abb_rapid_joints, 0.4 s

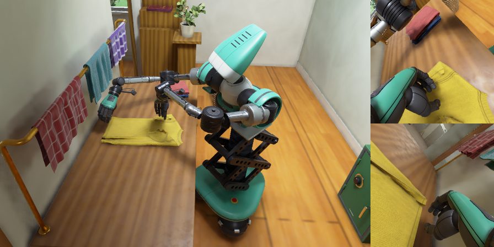R joints 77 54 -46 71 98 -57 -57, 704 -330 872, 37 5 -93, 55 79 26, 25, tips 15 27 124, 21 67 125, 4 67 126, -13 67 122, -28 70 110. L joints 110 -4 -86 78 105 -73 -34, 417 -199 874, 12 19 -97, 39 89 22, 25, tips 15 -27 124, 21 -67 125, 4 -67 126, -13 -67 122, -28 -70 109. Torso joints 136. Base. Camera 994 914 1737, -44 -68 -59, -85 53 2
T_ROB_R: MoveAbsJ [77.2,54.1,-45.8,70.5,97.8,-57.2,-56.8], vmax, fine, tool0;
T_ROB_R: g_MoveTo 25.2;
T_ROB_R: Set_thumb [15.0,26.7,124.4];
T_ROB_R: Set_index [20.7,66.9,125.4];
T_ROB_R: Set_middle [3.7,67.0,125.6];
T_ROB_R: Set_ring [-12.6,66.9,122.1];
T_ROB_R: Set_little [-27.8,69.5,109.5];
T_ROB_L: MoveAbsJ [109.6,-4.2,-86.1,77.8,104.7,-73.0,-33.6], vmax, fine, tool0;
T_ROB_L: g_MoveTo 25.1;
T_ROB_L: Set_thumb [15.0,-26.7,124.3];
T_ROB_L: Set_index [20.8,-66.7,125.1];
T_ROB_L: Set_middle [4.0,-67.0,125.5];
T_ROB_L: Set_ring [-12.6,-67.1,121.8];
T_ROB_L: Set_little [-27.8,-69.7,109.0];
Set_torso [136.1];
Set_base [0.0,0.0,0.0];

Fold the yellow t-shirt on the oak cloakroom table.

T_ROB_R: MoveAbsJ [79.5,56.7,-46.5,69.0,97.7,-64.5,-58.9], vmax, fine, tool0;
T_ROB_R: g_MoveTo 25.3;
T_ROB_R: Set_thumb [15.0,26.6,124.4];
T_ROB_R: Set_index [20.9,67.1,125.5];
T_ROB_R: Set_middle [3.6,66.9,125.6];
T_ROB_R: Set_ring [-12.6,66.4,122.1];
T_ROB_R: Set_little [-27.8,69.7,109.5];
T_ROB_L: MoveAbsJ [110.1,-4.9,-87.1,78.8,108.8,-68.2,-34.2], vmax, fine, tool0;
T_ROB_L: g_MoveTo 25.2;
T_ROB_L: Set_thumb [15.0,-26.5,124.5];
T_ROB_L: Set_index [20.8,-66.6,125.1];
T_ROB_L: Set_middle [4.0,-67.5,124.7];
T_ROB_L: Set_ring [-12.8,-66.4,121.6];
T_ROB_L: Set_little [-27.8,-69.8,108.9];
Set_base [0.1,0.0,0.0];
